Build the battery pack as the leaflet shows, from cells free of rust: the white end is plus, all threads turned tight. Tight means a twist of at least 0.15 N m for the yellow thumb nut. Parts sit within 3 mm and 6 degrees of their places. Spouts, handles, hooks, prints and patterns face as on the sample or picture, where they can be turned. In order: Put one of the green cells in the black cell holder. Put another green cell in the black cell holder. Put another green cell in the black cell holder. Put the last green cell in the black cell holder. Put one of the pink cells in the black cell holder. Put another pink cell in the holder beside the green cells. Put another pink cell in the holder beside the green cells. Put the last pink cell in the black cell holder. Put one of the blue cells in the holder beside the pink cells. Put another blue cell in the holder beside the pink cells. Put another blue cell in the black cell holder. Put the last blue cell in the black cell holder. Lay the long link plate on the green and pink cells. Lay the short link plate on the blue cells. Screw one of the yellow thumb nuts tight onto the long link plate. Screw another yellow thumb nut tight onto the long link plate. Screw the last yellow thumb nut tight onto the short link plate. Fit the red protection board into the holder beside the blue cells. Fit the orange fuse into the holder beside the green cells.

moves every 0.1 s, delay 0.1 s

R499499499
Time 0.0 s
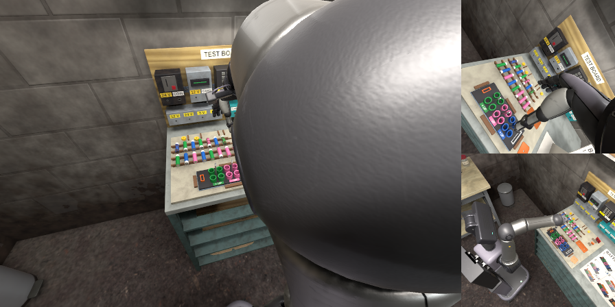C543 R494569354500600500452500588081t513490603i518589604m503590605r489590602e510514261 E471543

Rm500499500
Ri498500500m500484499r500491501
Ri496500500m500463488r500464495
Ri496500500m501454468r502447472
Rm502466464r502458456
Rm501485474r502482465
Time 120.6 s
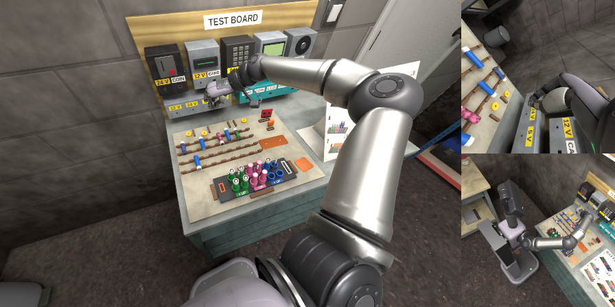C552 R481592370467590529406471483000t512533604i515542605m506537558r492535551e561545306 E475552

R479481524498538524500t500504499e503500499
R491492524493542518500e503501499
R504506521488544512500t500504499e503501499
R515518515484545506500t500503499i500501500e503501499
R525528507481544499500m500500501r500499501e504502499
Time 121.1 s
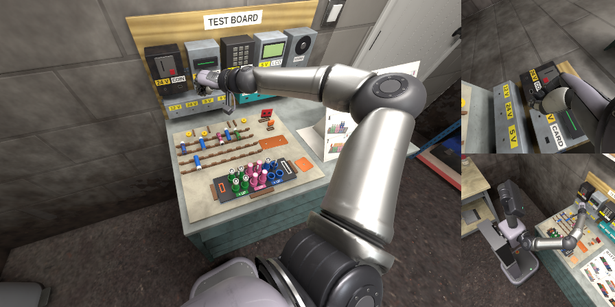C552 R473586380460580545422444528000t512532604i515540605m506537558r492535551e561545306 E475552

R533534497477542494500e505502498
R538535489475538490500e506502498
R540532481474534488500e506501497
R539528475474529487500e507501497
R535523471475524488500e507502497
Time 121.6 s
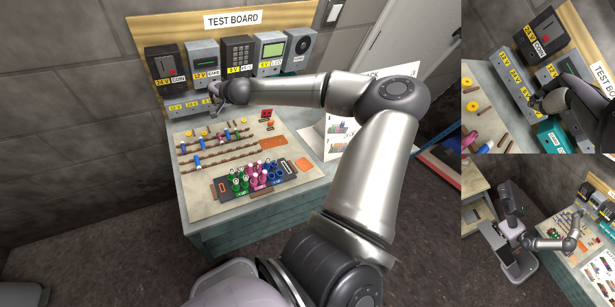C552 R487599379490594533452467581000t512532604i515540605m506537559r492534552e564546305 E475552

R529517470477519489500t500504498e506501497
R523513472480514491500e505502498
R516508477484509493500e504501498
R510505484489505495500t501504499i501500500m500500499e502501499
R505502491494503497500r500501499
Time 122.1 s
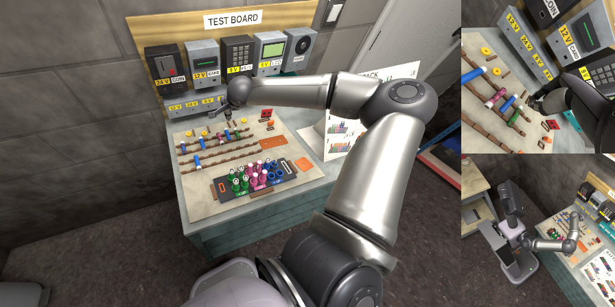C552 R498605369505600508468494595000t512532604i515540605m506537559r492534552e566547304 E475552

hold
hold
hold
R500498497
R502494490501503503500t500502499i499502500
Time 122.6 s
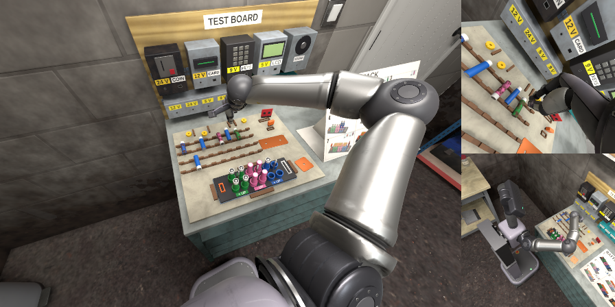C552 R499606367508600502470500596000t512532604i516540605m506537558r492535551e566546304 E475552

R505490480502507505500t500496500i499509502m500500502r500499502
R508487465502510508500t500490500i498516502m500500504r500499504
R510487455503511508500t500489500i498520502m500500504r500499504
R510492454503511509500t500492500i498514500
R508497461503514508500t500497500
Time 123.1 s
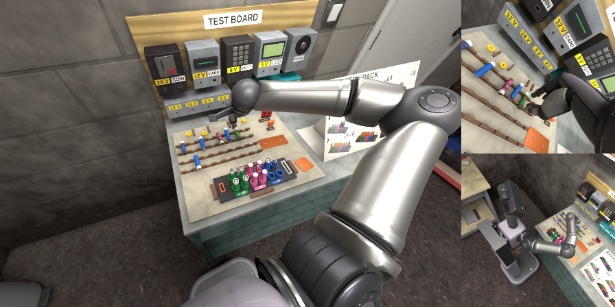C552 R502602355500600505481495598013t512521604i514556608m506537562r492534555e575548298 E475552

R505500474501529507500i499501497
R502501487499546506500t500501500
R500500495498560505500e454469517
R498500498497567505500
R498499499497570504500
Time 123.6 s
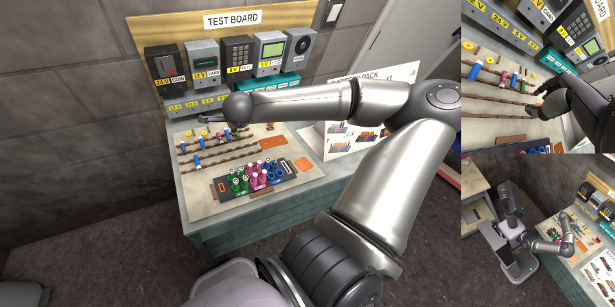C552 R503602349495600506529496596013t512521604i513557605m506537562r492534555e571544299 E475552

R499499499497571504500t501501500
R499499499497571504500
R498499499497570504500
R498499498497570504500e455498511
R499499498497570504500e459499508
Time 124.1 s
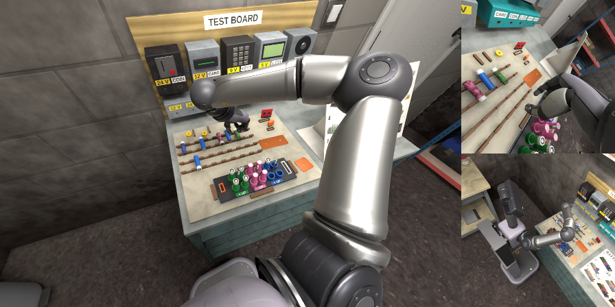C552 R503602349494600506594503533012t513522604i513557605m506537562r492534555e550538306 E475552

R499499498497571504500e463499505
R499499499497571504500
R498499499497571505500
R498499499496570505500
R499499499496570505500
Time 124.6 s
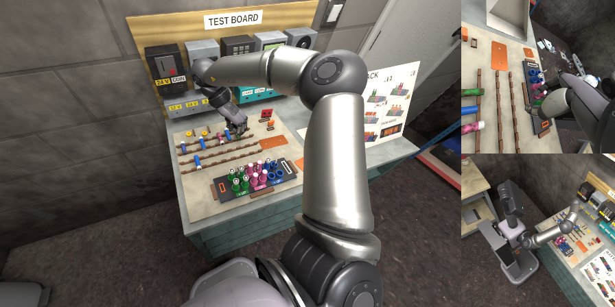C552 R503602349495600507582509443012t513522604i513557605m506537562r492534555e538538309 E475552

R500499499496570505500
R500498499496570505500
R499499499496571505500e537514502
R499499498496571505500e551521500
R499499498495571505500e561527496
